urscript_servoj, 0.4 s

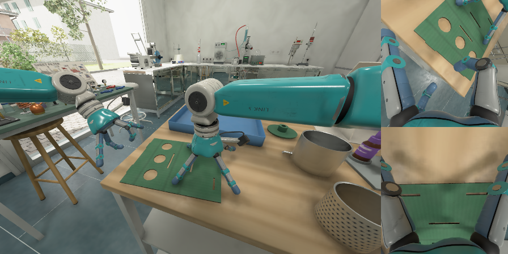R joints 66 2 -72 62 -119 87 116, 431 31 -4, 0 -9 -100, -71 70 -6, 126, tips 0 -105 99, 104 0 100, 0 104 100, -104 0 100. L joints 34 64 -49 91 -72 62 -74, 432 288 38, 0 -62 -79, 1 -79 62, 47, tips 0 30 111, 96 0 108, 0 -30 111, -96 0 109. Torso joints 520. Base. Head 13 30. Camera 164 20 289, 84 20 -50, 23 -97 0
servoj([1.1548, 0.0368, -1.2550, 1.0755, -2.0704, 1.5224, 2.0201]) # right
rq_move(0) # right
set_thumb([0.000, -0.105, 0.099]) # right
set_index([0.104, 0.000, 0.100]) # right
set_middle([0.000, 0.104, 0.100]) # right
set_ring([-0.104, 0.000, 0.100]) # right
servoj([0.5990, 1.1112, -0.8501, 1.5882, -1.2630, 1.0739, -1.2887]) # left
rq_move(159) # left
set_thumb([0.000, 0.030, 0.111]) # left
set_index([0.096, 0.000, 0.108]) # left
set_middle([0.000, -0.030, 0.111]) # left
set_ring([-0.096, 0.000, 0.109]) # left
set_torso([0.520])
set_base([0.000, 0.000, 0.0000])
set_head([0.2296, 0.5248])

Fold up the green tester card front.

servoj([1.1881, -0.0697, -1.2590, 0.9158, -2.0641, 1.5038, 1.9818]) # right
set_index([0.105, 0.000, 0.099]) # right
set_middle([0.000, 0.106, 0.098]) # right
set_ring([-0.107, 0.000, 0.097]) # right
servoj([0.5970, 1.1133, -0.8486, 1.5907, -1.2616, 1.0732, -1.2895]) # left
set_index([0.097, 0.000, 0.108]) # left
